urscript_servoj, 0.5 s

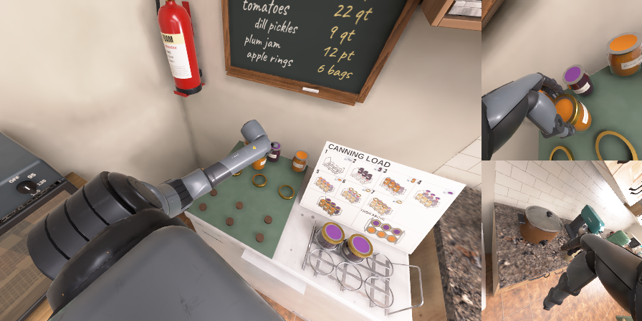R joints 75 134 -76 115 -90 57 -140, 430 -499 443, 2 -1 -100, 82 -57 2, 96, tips 17 -13 122, 29 106 123, 6 107 125, -18 107 121. L joints 16 31 -14 84 11 -64 39, 631 373 117, -2 0 -100, -93 -36 2, 65, tips 16 -6 123, 27 -87 125, 6 -88 124, -14 -43 56. Torso joints 837. Base. Camera 110 51 740, 51 43 -75, 65 -76 0
servoj([1.3108, 2.3433, -1.3267, 2.0047, -1.5738, 0.9974, -2.4372]) # right
rq_move(0) # right
set_thumb([0.017, -0.013, 0.122]) # right
set_index([0.029, 0.106, 0.123]) # right
set_middle([0.006, 0.107, 0.125]) # right
set_ring([-0.018, 0.107, 0.121]) # right
servoj([0.2822, 0.5335, -0.2410, 1.4670, 0.1924, -1.1188, 0.6811]) # left
rq_move(83) # left
set_thumb([0.016, -0.006, 0.123]) # left
set_index([0.027, -0.087, 0.125]) # left
set_middle([0.006, -0.088, 0.124]) # left
set_ring([-0.014, -0.043, 0.056]) # left
set_torso([0.837])
set_base([0.000, 0.000, 0.0000])

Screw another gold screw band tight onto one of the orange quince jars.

servoj([1.3108, 2.3467, -1.3298, 2.0056, -1.5720, 0.9935, -2.4398]) # right
servoj([0.4664, 0.2976, -0.1992, 1.1978, -0.2629, -1.5055, 1.4192]) # left
rq_move(122) # left
set_thumb([0.020, -0.041, 0.118]) # left
set_index([0.026, -0.070, 0.124]) # left
set_middle([0.006, -0.071, 0.121]) # left
set_base([0.000, 0.000, -0.0001])
